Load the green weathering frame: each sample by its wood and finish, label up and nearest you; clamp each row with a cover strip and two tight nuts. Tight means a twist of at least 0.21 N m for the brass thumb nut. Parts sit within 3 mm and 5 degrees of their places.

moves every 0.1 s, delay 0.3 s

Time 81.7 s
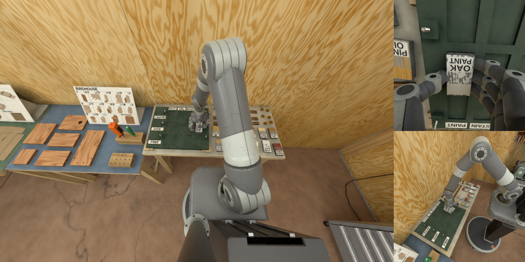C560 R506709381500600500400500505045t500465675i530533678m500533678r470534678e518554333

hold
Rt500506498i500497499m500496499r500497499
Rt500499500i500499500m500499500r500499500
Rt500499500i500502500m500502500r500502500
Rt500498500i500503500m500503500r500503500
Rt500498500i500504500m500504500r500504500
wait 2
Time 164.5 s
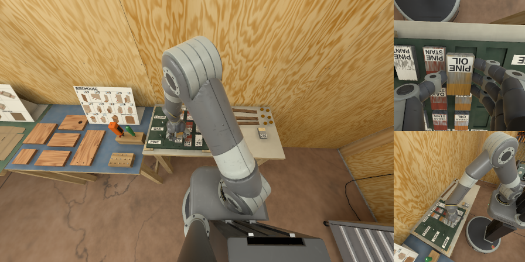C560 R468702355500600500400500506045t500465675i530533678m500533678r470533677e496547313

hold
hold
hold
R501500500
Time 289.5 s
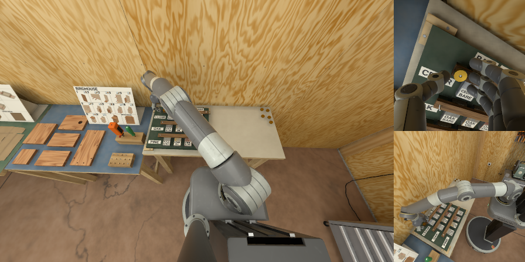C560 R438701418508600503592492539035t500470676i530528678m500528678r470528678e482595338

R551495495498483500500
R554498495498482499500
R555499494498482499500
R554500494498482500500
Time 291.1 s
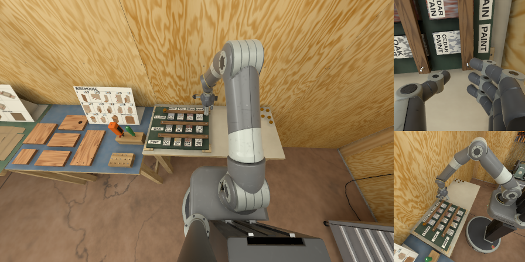C560 R531697408504600502507497600035t500470676i530528678m500528678r470528678e535557338

R555500494499482500500e540499495
R555500494499483500500e540500494
R555500494499483500500
R554500495499482500500
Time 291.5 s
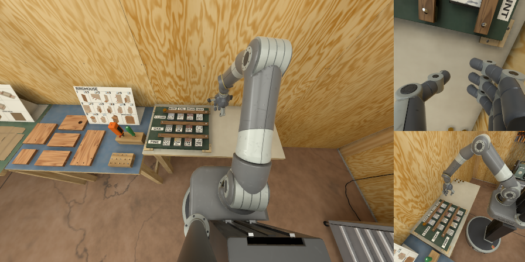C560 R552697405504600502483499599035t500470676i530528678m500528678r470528678e552555336

R554500495499482500500
R555500495499483500500
R555500495499483500500
R554500494499483500500
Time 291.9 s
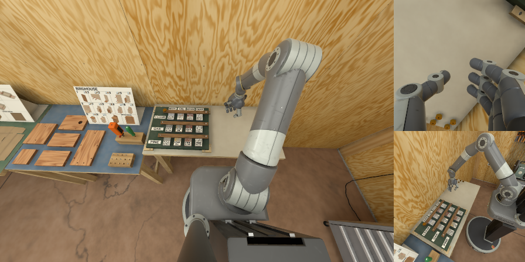C560 R576697402503600501457500590035t500470676i530528678m500528678r470528678e568557333

R554500495500482501500
R555499494500482501500
R555500494499482500500
R554500495499483500500
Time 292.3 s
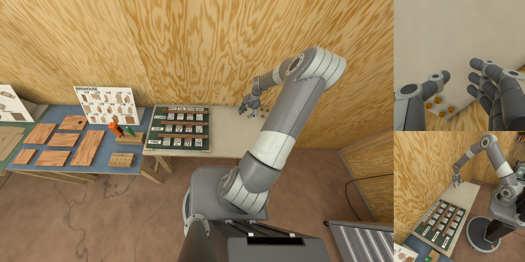C560 R600697400502600501434500576035t500470676i530528678m500528678r470528678e583560328

R553501495500483500500
R555500494500482500500
R554503494500482500500
R551507495500482500500
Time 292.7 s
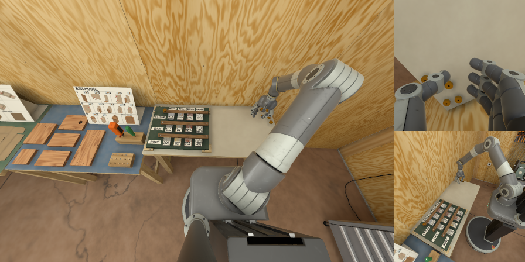C560 R624697397501600501417501555035t500470676i530528678m500528678r470528678e596567323

R540514496500482500500
R525520498500483500500
R512520499500484500500
R504515500500487499500
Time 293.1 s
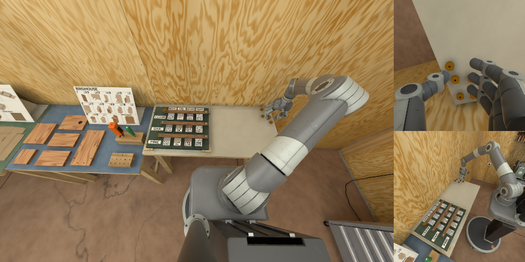C560 R647701394500600500404500527035t500470676i530528678m500528678r470528678e607578321

R501509500500492499500
hold
hold
hold
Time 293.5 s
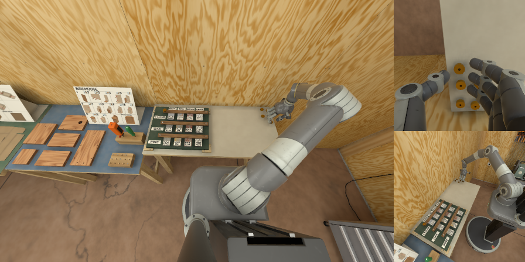C560 R649707394500600500401500511035t500470676i530528678m500528678r470528678e610584321

R500500500
R500504500
R500508500
R500512500
R500514501
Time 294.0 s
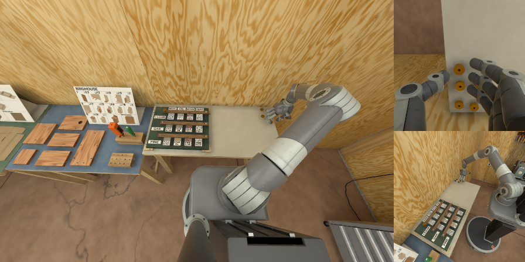C560 R649707394500600500401500511035t500470676i530528678m500528678r470528678e610585321

R500513501
R500510501
R500507500
R500505500
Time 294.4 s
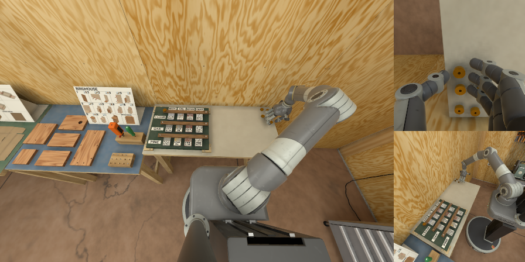C560 R649713394500600500401500511035t500470676i530528678m500528678r470528678e611589323

hold
hold
hold
Rt500506500i500495500m500495500r500492500
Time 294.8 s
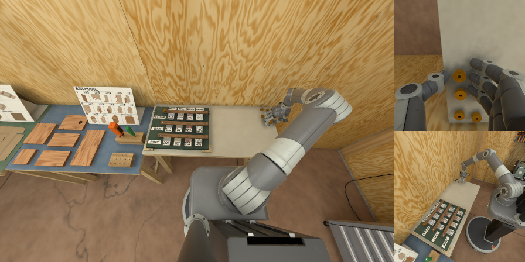C560 R649715395500600500401500511035t500470676i530528678m500528678r470528678e611590323

Rr500490500
Ri500495500m500494500r500495500
Rt500506500i500495500m500494500r500495500
Rt500501500i500495500m500499500
Rt500503499i500499500m500498499r500499500
Rt500506497i500499499m500496498r500498499
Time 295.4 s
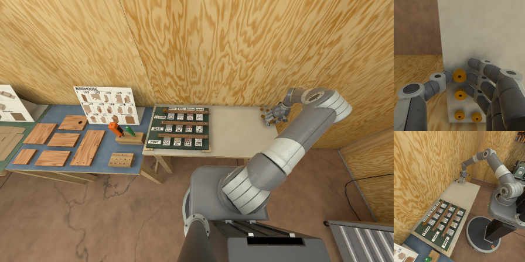C560 R649715395500600500401500511025t500475676i530522678m500523679r470520678e611590323

Rt500510497i500498499m500494498r500497499
Rt500509497
Rt500509497i500498499m500492498r500497499
R500498500i500498499r500497499
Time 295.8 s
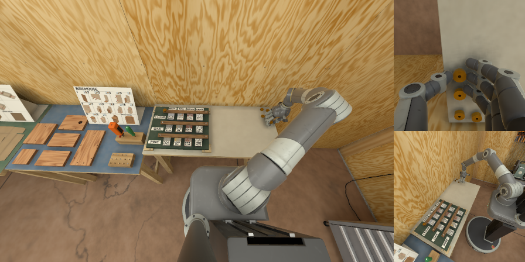C560 R649715395500600500401500511024t500476676i530520678m500524678r470518678e611590323

R500494500m500490497
R500487500t500506498m500490497r500499500
R500479500t500502500i500502501m500492498r500501501
R498469500500497500500r500502501
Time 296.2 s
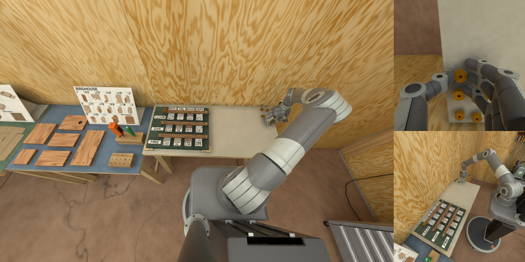C560 R649714395500600500401500511023t500479675i530517676m500525679r470515677e611589323

R495461501500493500500t500502500
R484462502500490500500e494474490
R468471504500487500500t500505498
R456482506499485500500t500506498i500499500r500500499
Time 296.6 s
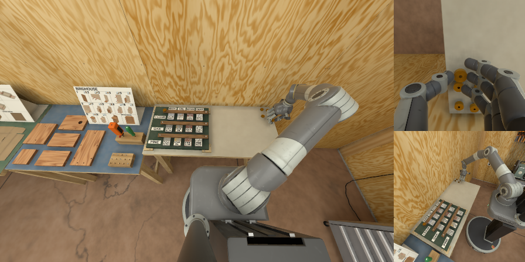C560 R648702395500600500400500506024t500477676i530519677m500524679r470516677e609581320

R450492508499485500500t500507497m500492497r500499499
R449498508500485501500t500506498m500492498
R449499507500485501500t500503499i500501500m500493498r500501501
R449499507500485500500
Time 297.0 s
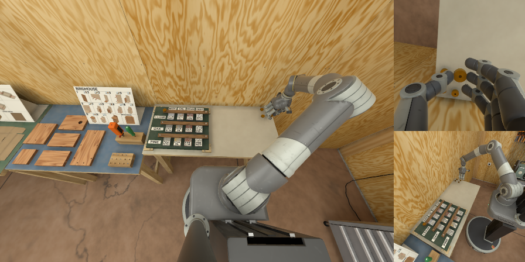C560 R631693398501600500401501484023t500477676i530518677m500524679r470516677e603570319

R448500508500484500500
R449500507499484501500
R450499507499485501500
R450500507500485501500
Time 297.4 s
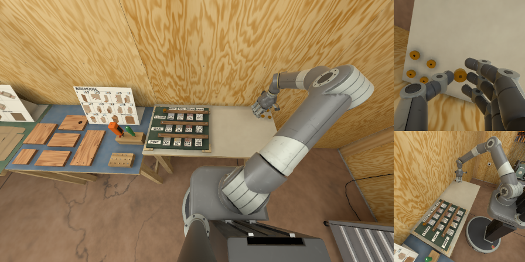C560 R611693401501600501407501464024t500477676i530519677m500524679r470517678e596565322

R449500507500485500500
R449499508500485500500
R449500507500485500500
R449500507500485501500
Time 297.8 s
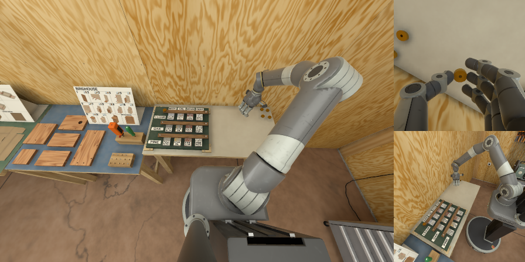C560 R586693404500600500419500441024t500477676i530519677m500524679r470517678e589563327

R449499507500485501500e485503512
R449499507500485500500e483504513
R449500507500485500500
R449500508500485500500
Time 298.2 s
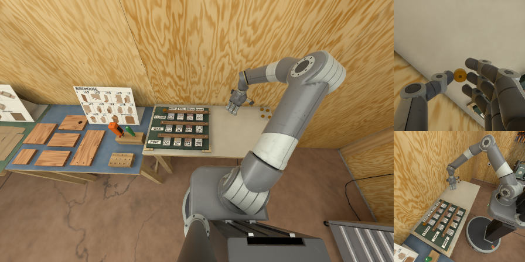C560 R566693408500600500433500426024t500477676i530519677m500524679r470517678e581563332

R450500507500485500500
R450501507501485500500
R452502507501485501500
R459504506500484501500
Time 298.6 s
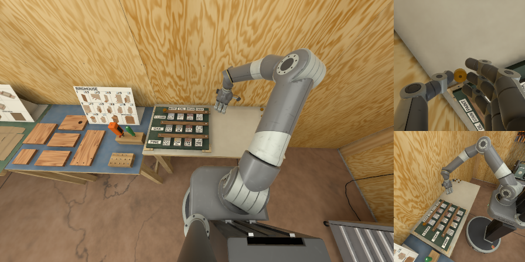C560 R541693411500600499455499411024t500477676i530519677m500524679r470517678e572565338

R469507504500484500500
R481509502500486500500
R492509501501489500500t500504499i500499500m500492498
R499506501501493501500t500505498m500491497r500499499
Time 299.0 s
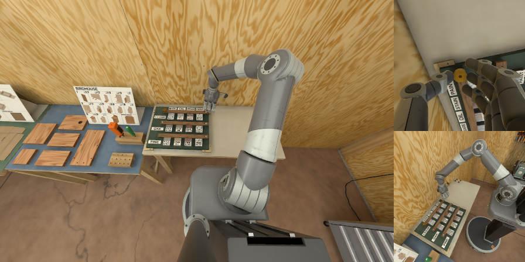C560 R523695414500600500477500403024t500477676i530519677m500524679r470517678e563569344

R500503500500497501500t500503499i500501500m500493497r500500499
Ri500501500m500493498
Rr500501500
hold
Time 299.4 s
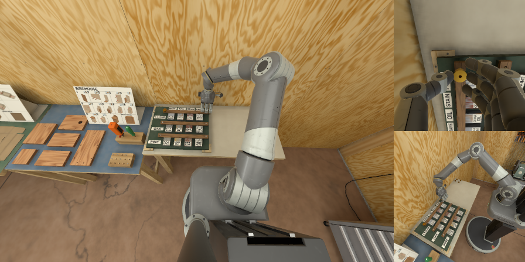C560 R521698415500600500489500401023t500477676i530519677m500524679r470516677e563572346

R500500499
R499502499
R499504499
R499505500
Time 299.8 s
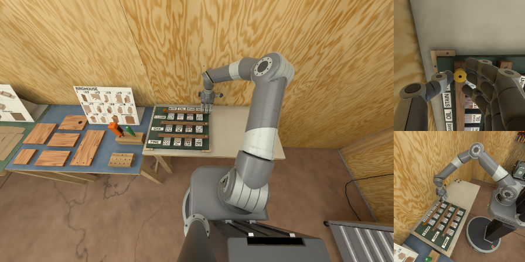C560 R520698415499600500489500401024t500477676i530520677m500524679r470517677e563572346

R500505500
R500505500
R500505500
R500505500
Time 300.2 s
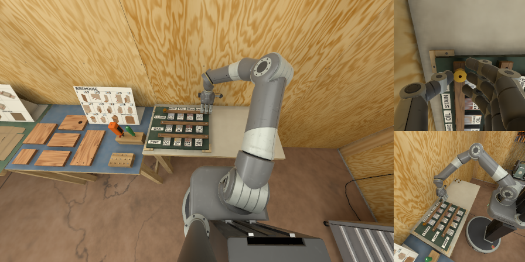C560 R520700414499600500489500401024t500477676i530520677m500524679r470517677e563573346

R500505500
R500504500
hold
hold
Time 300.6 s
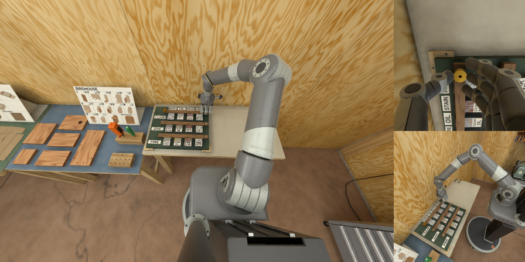C560 R520702415499600500489500401023t500477676i530520677m500523679r470517677e562574347

R500501499500512499500
R500501499500525499500
R501500500500537500500t500504499i500499500e495497500
R501500500500546500500t500505499r500499500
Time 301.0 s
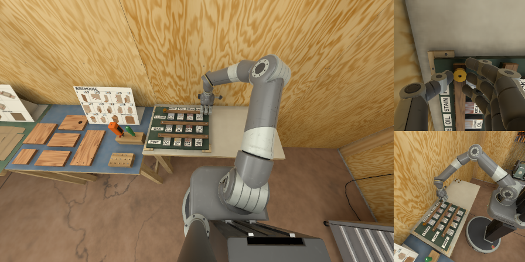C560 R520703415500600500481500402023t500476676i530520677m500523678r470517677e561574347

R501500500500550500500t500506498m500494498
R500500500500551500500t500507498i500498500r500498500
R500500499500550500500t500508498m500493498
R500500499500550500500t500509497i500498499
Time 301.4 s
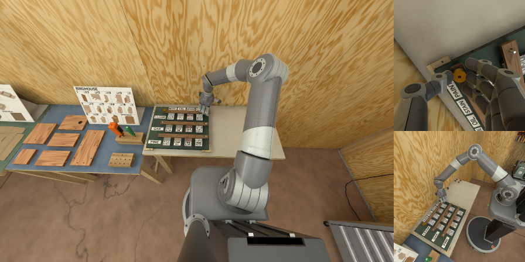C560 R520703415500600500425500433022t500477676i530519677m500522678r470516677e558572347

R500500499500550500500
R500500499500550500500t500509497i500498499m500491497r500498499
R500500499500550500500
R499500499500551500500
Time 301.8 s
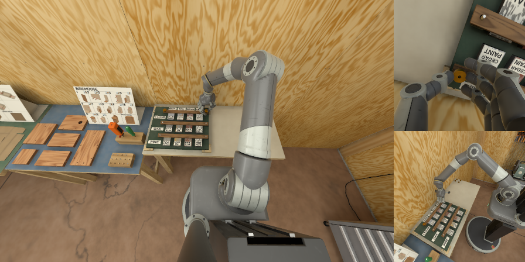C560 R521703415500600500400500505021t500478676i530517677m500522678r470515677e552569346

R499500499500550500500r500499500e487496498
R499500499500550500500
R499500499500549500500
R499500499500545500500
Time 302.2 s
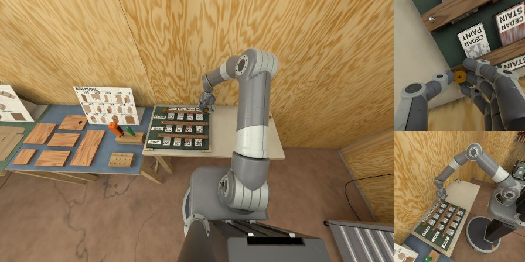C560 R521703414500600500425500566021t500478676i530516676m500522678r470513676e545567346

R499499500500536500500
R499500500500527500500
R499500500500514500500
R499499500500504500500
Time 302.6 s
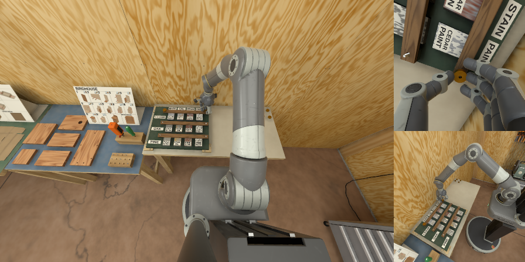C560 R521703414500600500487500599021t500478676i530516676m500523678r470513676e539565345

hold
hold
R499500500t500504499m500495499
Rt500499500m500499500
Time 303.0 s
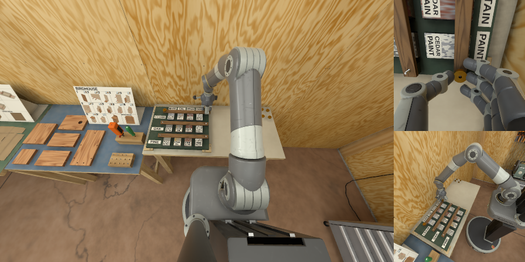C560 R521703414500600500505500600021t500478676i530516676m500523678r470513676e537565345

Rt500498500i500502500m500501500r500502500
Rt500497500i500503500m500503500r500503500
R500500500t500496500i500505500m500504500r500505500
Rt500494500i500508501m500507500r500511501
Ri500508501m500504500r500511501
Ri500507501m500501499r500509501
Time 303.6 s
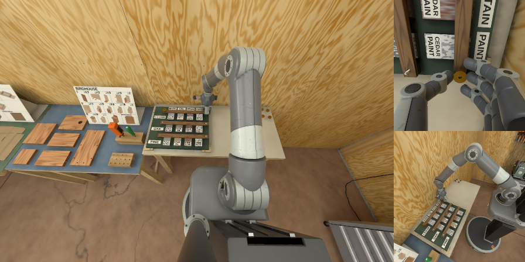C560 R520703414500600500505500600026t500476676i530518676m500525679r470515676e537565345

Rt500498500r500505501
Ri500503501
R493500504
R480501511
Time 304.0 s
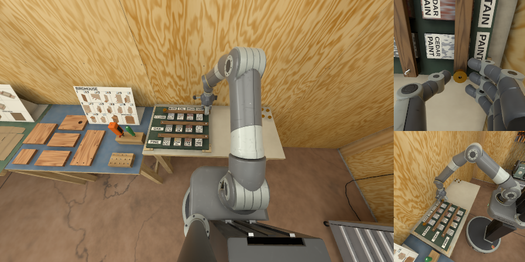C560 R521703414500600500505500600035t500471676i530526677m500529678r470526677e538565345

R471502508r500501500
R471501495
R485499485
R506499482
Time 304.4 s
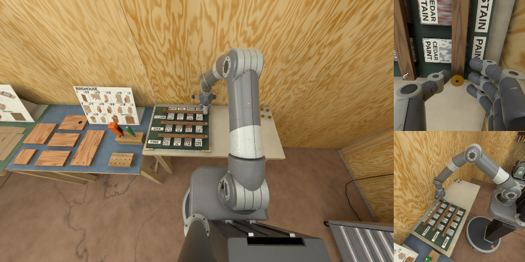C560 R513703417500600500505500600035t500470676i530528678m500528678r470527678e533568346

R523500487
R532500493
R536501495r500492499
R536500496m500498500r500493499
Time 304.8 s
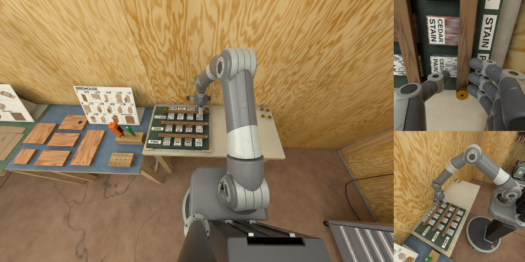C560 R512703412500600501504499600035t500470676i530528678m500528678r470533679e533564344

R535501500m500491499r500498500
R530500507m500491499
R517501513i500494499m500497500r500501500
R494500519i500495499m500500499
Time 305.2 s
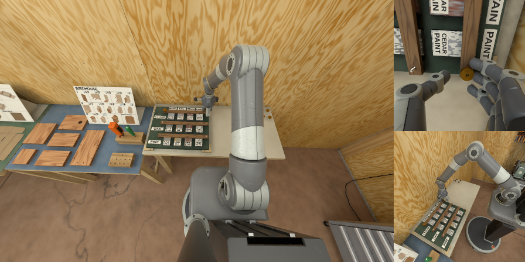C560 R525703410499600501504499600038t500470676i530532679m500532678r470527678e541562343

R476500518i500498500m500501500
R470501510
R470500503
R466499501
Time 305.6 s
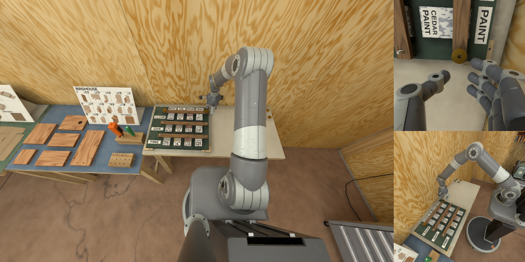C560 R527703417500600500505500600034t500470676i530528678m500527678r470528678e541567346

R466499497t500506499i500501500
R471500489e487495496
R486500483t500502499e495492495
R505499482e504489494
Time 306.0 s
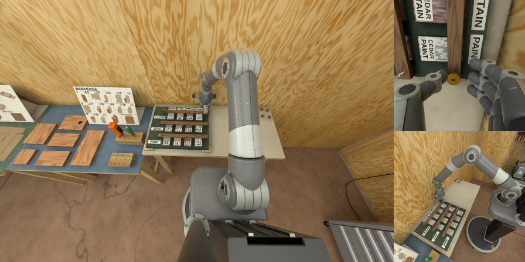C560 R513703417500600500505500600036t500468676i530528678m500528678r470528678e533568346

R521500487e513489494
R532500493t500499500
R537501495r500492498
R537500496r500491499
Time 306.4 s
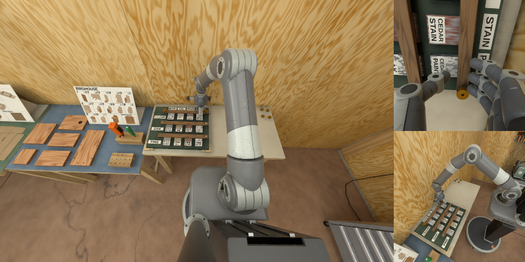C560 R513703411500600501504499600034t500470676i530528678m500528678r470535679e534564344

R536501499r500497500
R530500507m500491498r500500501
R518501514i500493498m500497499r500501500
R494500519m500499500r500501500
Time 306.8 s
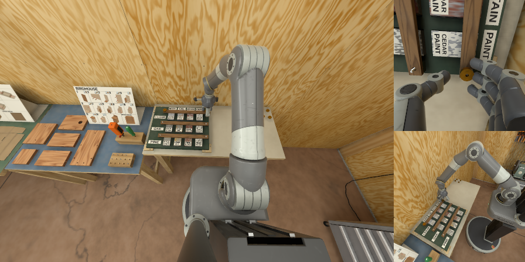C560 R525703410499600501504499600038t500470676i530532679m500532679r470527678e542563343

R477500517m500501500
R470500510i500500501
R470500504
R466499501i500501500
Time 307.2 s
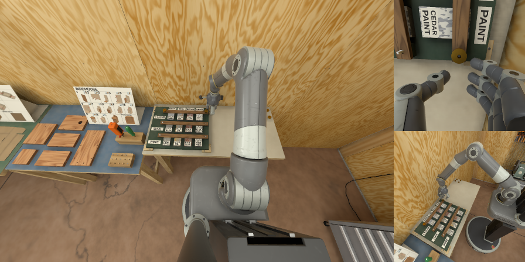C560 R527703417500600500505500600034t500470676i530528678m500527678r470528678e541567346

R466500497t500506499
R470500489t500506499
R486500483t500502500
R505499482
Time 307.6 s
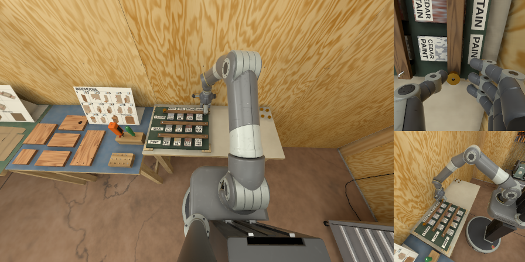C560 R513703417500600500505500600037t500468676i530528678m500528678r470528678e534568346

R522500486
R532500493
R537501495r500492498
R537500496r500492498
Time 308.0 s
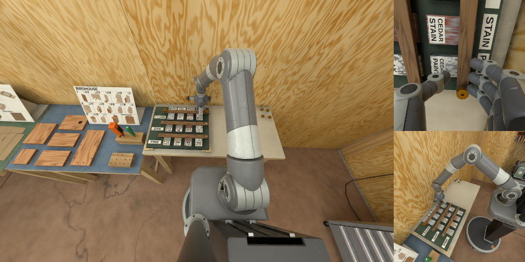C560 R511703412500600501504499600035t500470676i530528678m500528678r470533679e533564344

R536501499m500492499r500498499
R530500507m500491499
R517501513i500493499m500497500
R494500519m500499500
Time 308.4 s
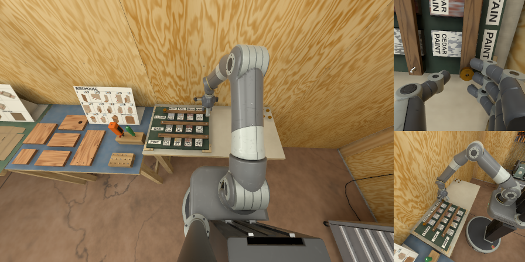C560 R525703410499600501504499600039t500470676i530533679m500532678r470527678e541562343

R484500517i500498500m500501500
R490500508
R499500502
hold
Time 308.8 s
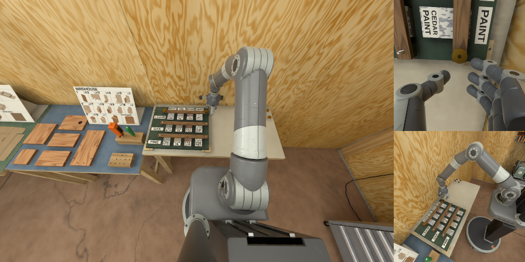C560 R528703417500600500505500600034t500470676i530528678m500527678r470528678e541567346

hold
R486500501
R474499502
R468500501e485503501
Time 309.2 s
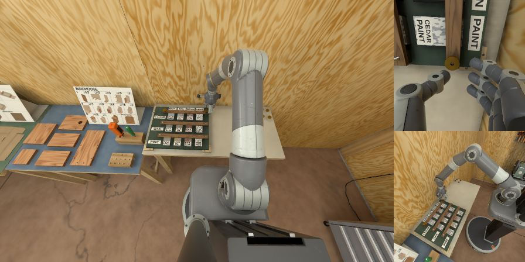C560 R527703418500600500505500600035t500470676i530528678m500528678r470528678e541567346

R464500500e485502500
R469500494t500506499
R477500485t500503499
R499499482
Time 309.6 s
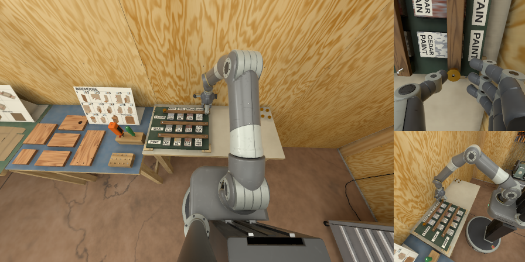C560 R517703418500600500505500600038t500466677i530528678m500528678r470528678e535568347

R521499483t500500499
R540499490t500499500
R550501494
R547501502r500494499
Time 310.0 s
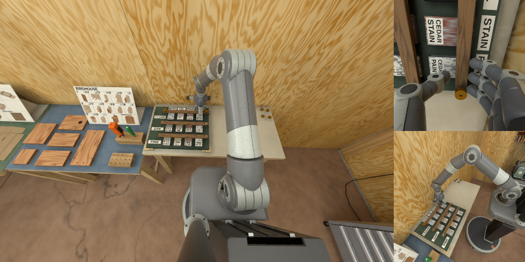C560 R512703412500600501505499600034t500470676i530528678m500528678r470531678e534564344

R535501509m500492498r500498500
R512501516
R487500519m500499500r500501500
R473500514
